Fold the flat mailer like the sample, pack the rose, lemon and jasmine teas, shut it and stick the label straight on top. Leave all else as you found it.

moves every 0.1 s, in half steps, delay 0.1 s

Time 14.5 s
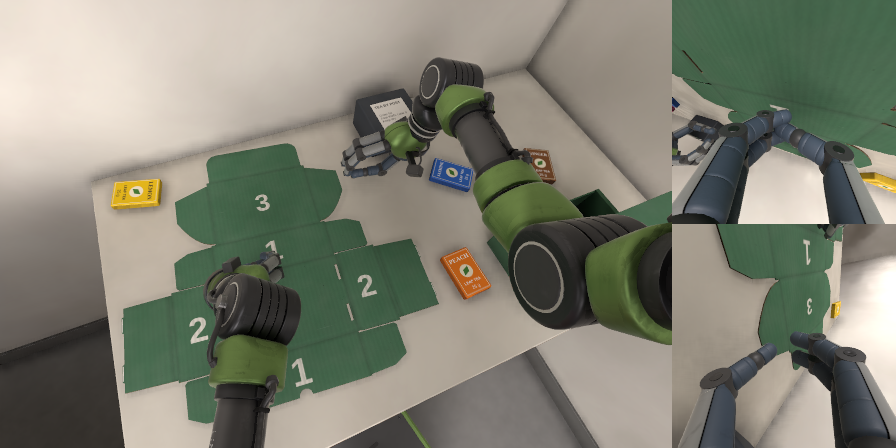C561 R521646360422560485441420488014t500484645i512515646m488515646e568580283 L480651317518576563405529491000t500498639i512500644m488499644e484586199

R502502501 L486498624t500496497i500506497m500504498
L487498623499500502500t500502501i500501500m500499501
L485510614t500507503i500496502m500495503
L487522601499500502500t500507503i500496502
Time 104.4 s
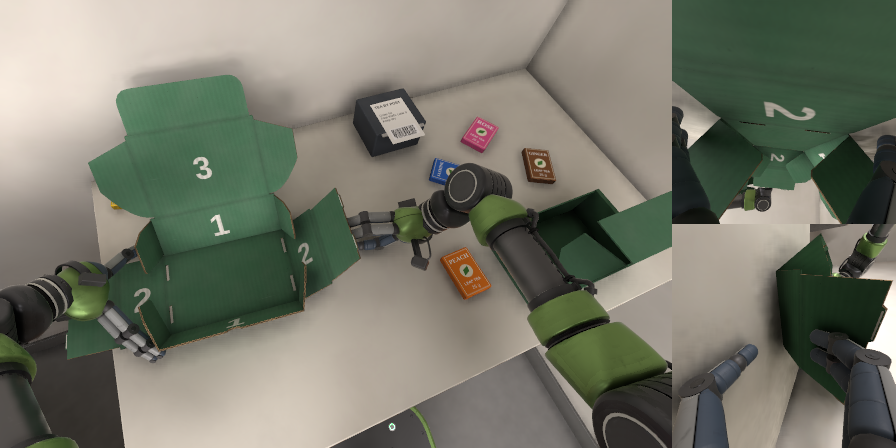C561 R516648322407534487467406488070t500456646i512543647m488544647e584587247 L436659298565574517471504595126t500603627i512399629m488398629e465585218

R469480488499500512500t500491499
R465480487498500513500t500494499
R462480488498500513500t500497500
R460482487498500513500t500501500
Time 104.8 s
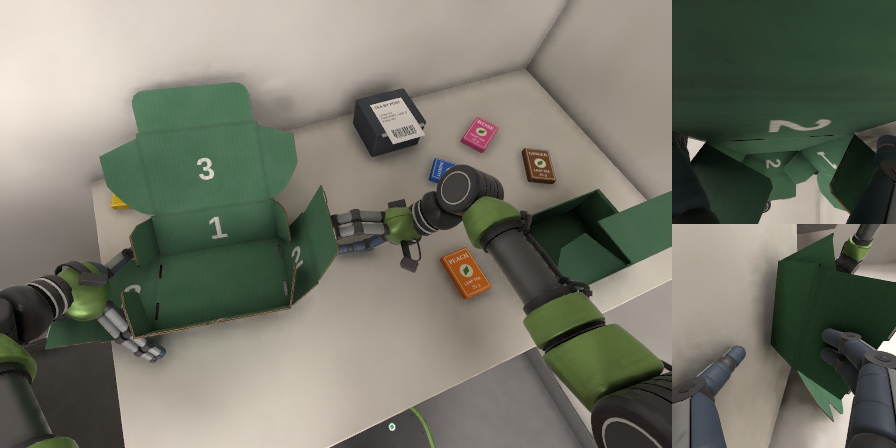C561 R510645320405528487474404489085t500447645i512550647m488549647e583587246 L436659298565574517471504595126t500603627i512399629m488398629e465585218

R458486487498498513500m500501500
R456490486498498513500
R456494486498498513500
R459498486498500513500m500501500 L503498500
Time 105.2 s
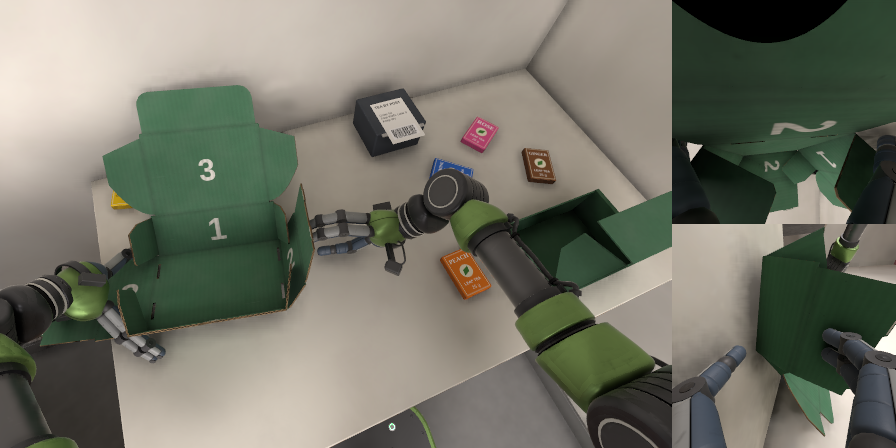C561 R503643318403520486481402490084t500449645i512550647m488550646e582587247 L436659298565574517471504596126t500603627i512399629m488398629e464585218

R462502485499500512500 L507498500
R468504487 L513498502
R474506489499500504500 L518498503
R481508489 L519498504
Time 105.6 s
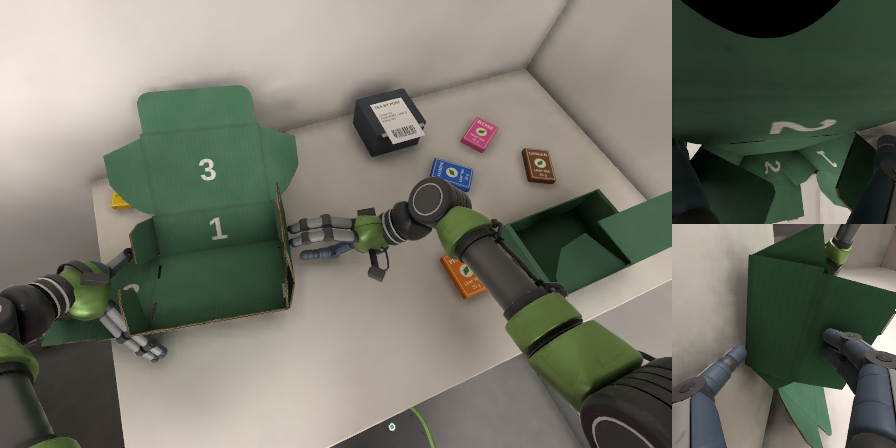C561 R497643316402515485487401491084t500449645i512550647m488550646e581586248 L437658298565574517471504596126t500603627i512399629m488397628e465585218

R485510487 L519498504
L515498503
R497502493 Lm500501500
R501500496i500498500
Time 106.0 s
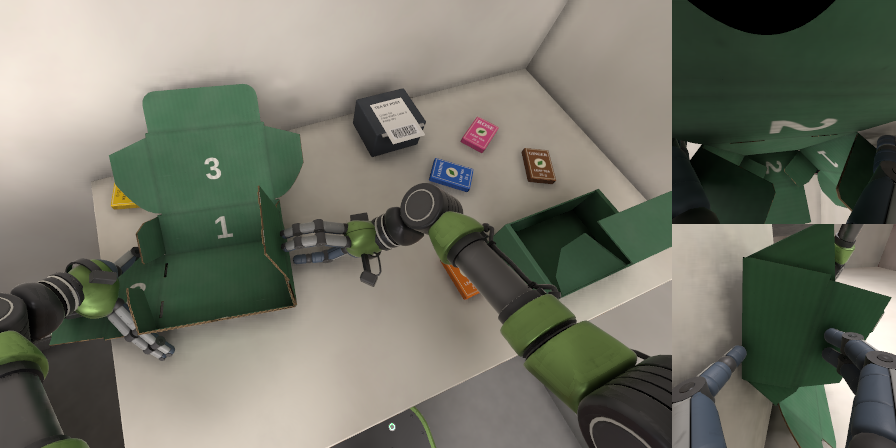C561 R495644315402514485487401491085t500449645i512552646m488550646e580586249 L439658299565574516471504596126t500603627i512399629m488397628e467586217

hold
Ri500497500
Lm500498498
R500500497 L503498500t500491507i500510506m500500499
R497502498 L504498501t500487510i500513509m500499500
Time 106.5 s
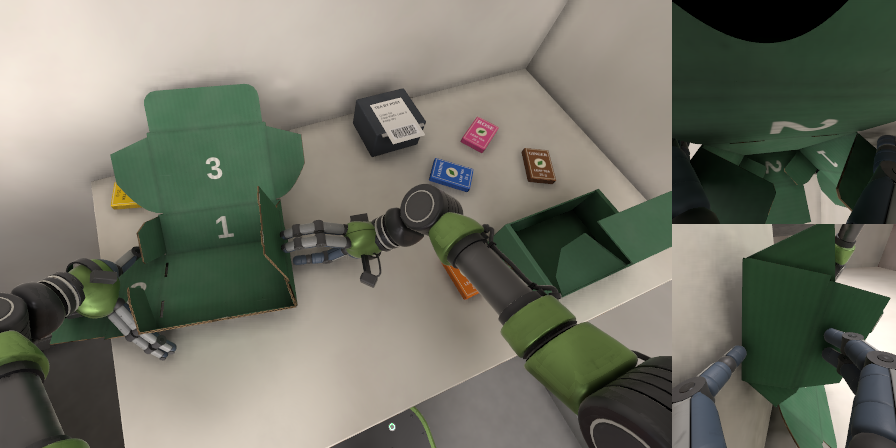C561 R495644314402514485487401491085t500449645i512551646m488550646e580586248 L439658299565574517471504596126t500601628i512401631m488401631e467586217

Ri500497501 L508496503t500488508i500513508m500499499
R497502498i500496501 L508496503t500491506i500506504
L508496503t500493505i500495497
L509496501t500491505i500506503m500502502
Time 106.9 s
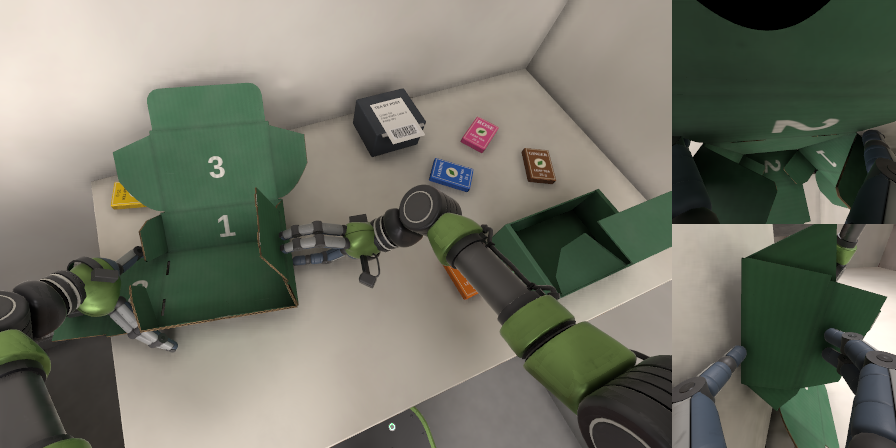C561 R494645314402514485487401491085t500449645i512552647m488550646e580586249 L440658300565574517470504595126t500592635i512409636m488401631e467586217

Ri500495500 L509496501i500507504
L509496501
L507496500t500492504i500505503m500504503
Ri500495500 L508496499
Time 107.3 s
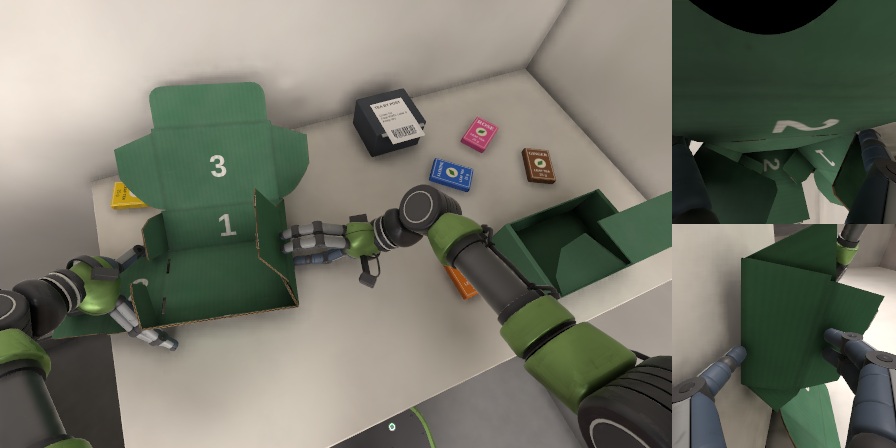C561 R494645314402515485487401491085t500449645i512551646m488550646e580586248 L440657300565574517470504595126t500589636i512413638m488401631e467586217

Rt500500501
Ri500494501 L508498499
hold
hold
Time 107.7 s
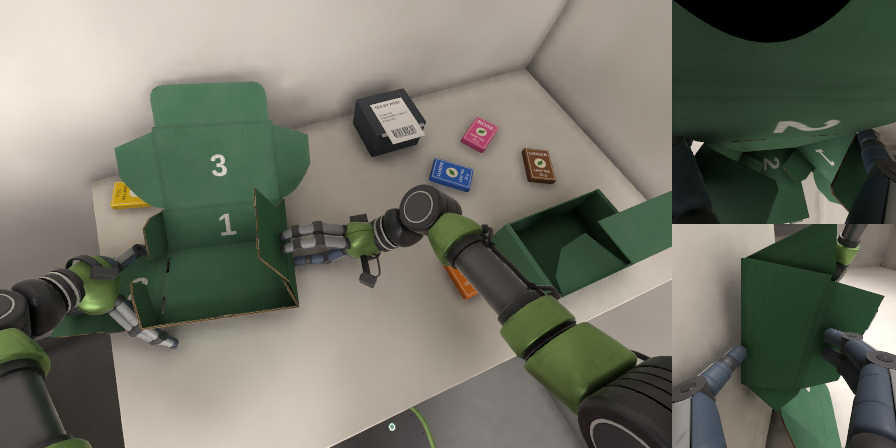C561 R494645314402515485486401491085t500449646i512551647m488550646e580586248 L440657300565574517470504595126t500589636i512413638m488402632e467586217

hold
R498498496i500495500m500499500 Lt500494504
R504496488500508500500t500508500i500490500m500491500 Lt500496503i500501501m500501501
R512494479502516501500t500511500i500488500m500488500 Lt500504498i500493497m500499499
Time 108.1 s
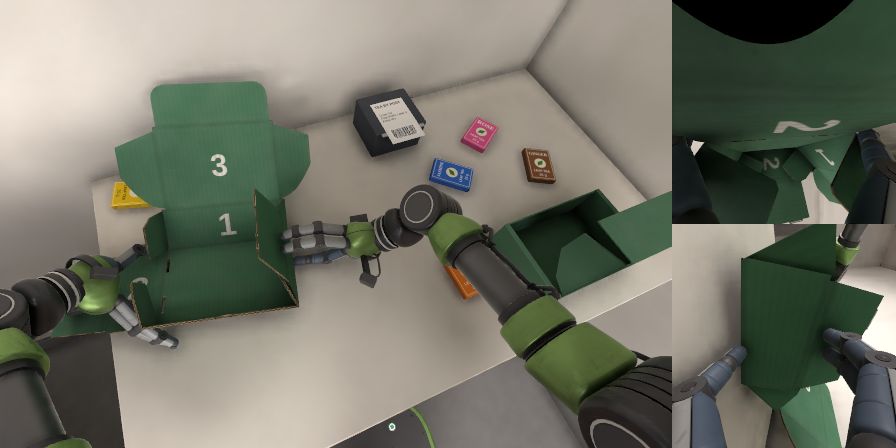C561 R495645314402515486486401491082t500449646i512549647m488548647e581587247 L440657300565574517470504595126t500589637i512413638m488402632e467586217

R521490473500522503500t500511500i500488500m500488500 Lt500512492i500486492m500496498
R527486475500520503500t500512500i500488500m500488500 Lt500514490i500487491m500496497
R532486486500514497500t500498500i500488500m500488500 Lt500510492i500490492
R535490495500508493500i500493500m500488500 Li500495496
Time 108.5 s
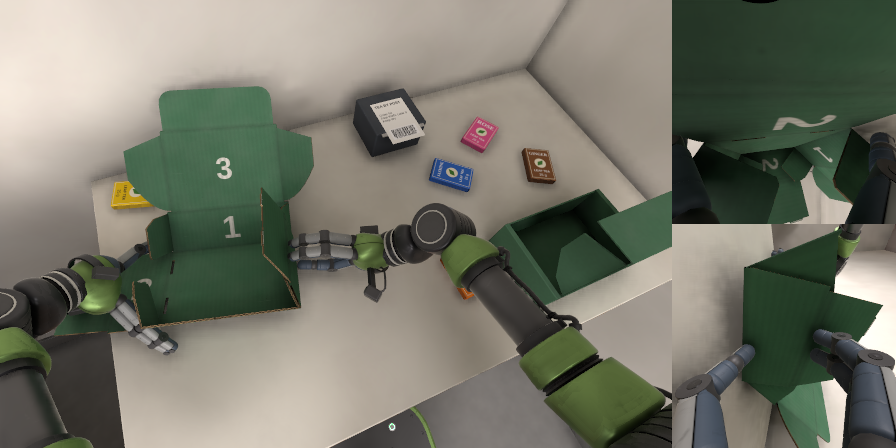C561 R499643311401515497485401493058t500459646i512537647m488533647e586588237 L441657300565574517471504596126t500601628i512399630m488398629e467586217

R535492503501504488500t500507499i500496499m500497499 Li500498498
R537496504501502488500t500524495i500487497m500491497 L498498499
R538498505501500488500t500536490i500478494m500483494 L490490498i500501501
R541502504501500488500t500531489i500476494m500480494 L476482495500502500500m500499499
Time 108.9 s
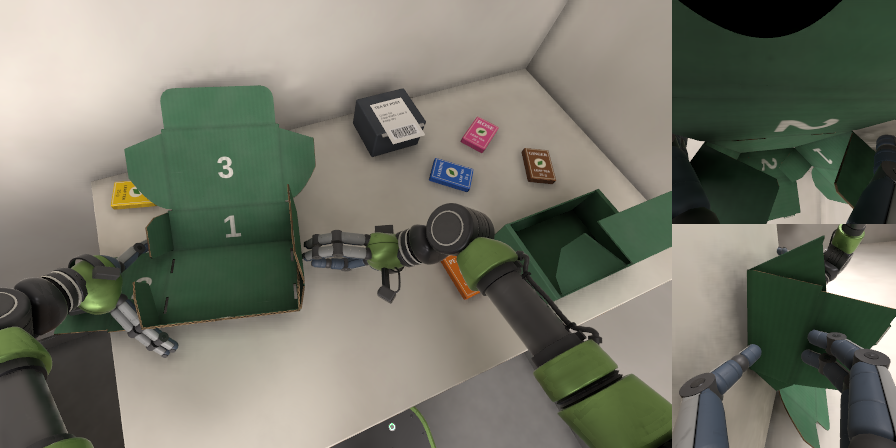C561 R505642311402521499479403493029t500478642i512527644m488521644e587588234 L440657300565574517471504596126t500603627i512398628m488398629e467586217

R541504504500500486500t500516494i500485496m500487496 L471476496502506501500
R539506503500500486500t500513496i500484496m500486496 L470476498502510501500
R537506504500502486500t500483510i500509506m500513506 L471476499502512501500m500499500
R534508504501502488500 L474476502502514501500m500499500
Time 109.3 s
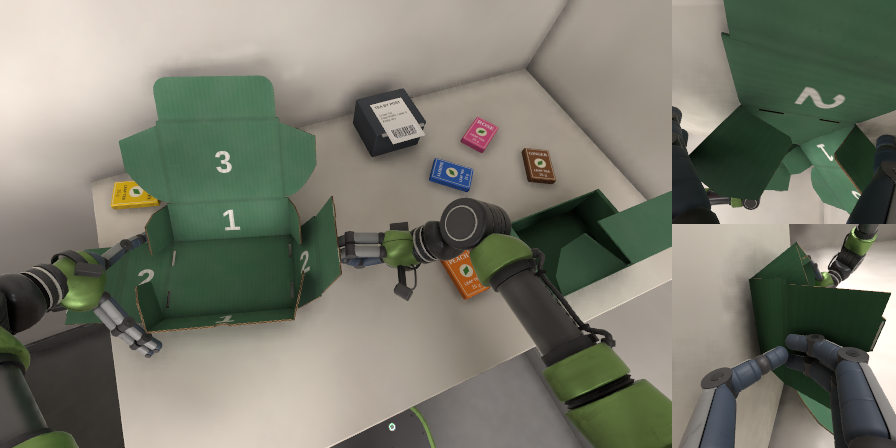C561 R512644312404529499471405493000t500494638i512510641m488508641e588588233 L435653300566574514475503597126t500603627i512398629m488397628e464585219

R529510504501502488500i500513505 L474476502502516501500m500501501
R529510504501500488500 L477476501502516501500
R538504505 L476476503502516501500m500501500
R545500505 L479478502502514501500
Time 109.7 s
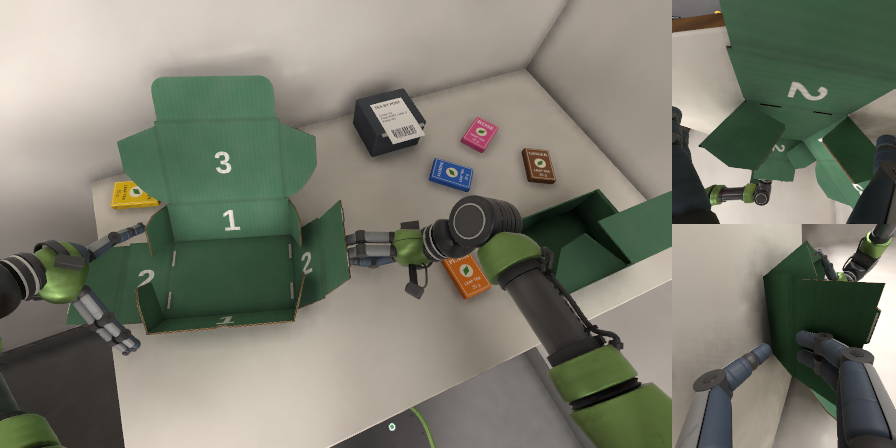C561 R517645313407536500465407493028t500477645i512522647m488522646e588588232 L430649300566574509484502599126t500603627i512398629m488398629e459583223

R537498504 L484484501
R522500501
L500496497500502500500
hold
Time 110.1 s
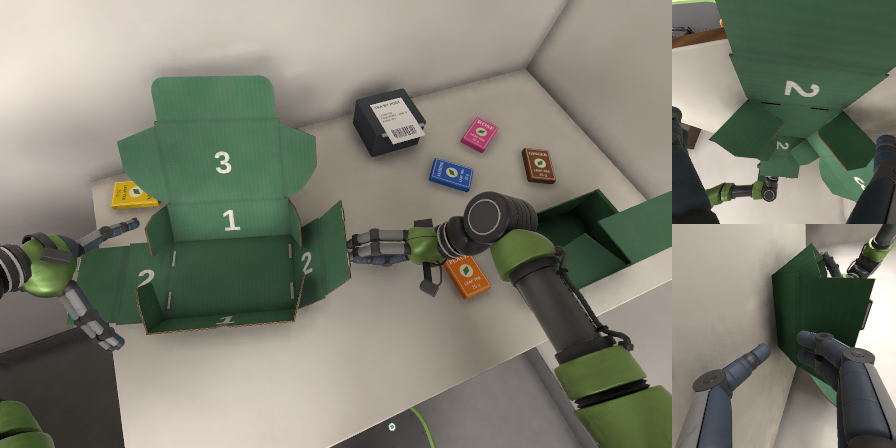C561 R522645314407536500464407493028t500477645i512522647m488522646e588588231 L428647301566575507488502599126t500603627i512398629m488398629e456582225

hold
hold
R520458497502508487500t500505500i500495500m500496500
R532416496502514472500
R521382495505516462500t500505500i500495500m500496500
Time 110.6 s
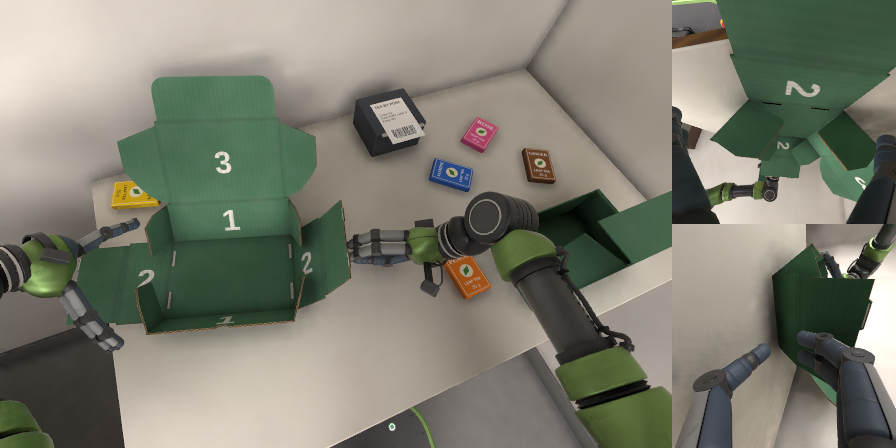C561 R523642314408540502460408493024t500479645i512520647m488520646e589588228 L428647301566575506489502599126t500603627i512398629m488398629e456582225

R492376494504512459500t500504500i500495500m500496500
R451384497503510458500i500498500m500499500
R421400498502506460500t500510497i500493498m500493498
R394430498499504463500t500503499i500498499m500498499
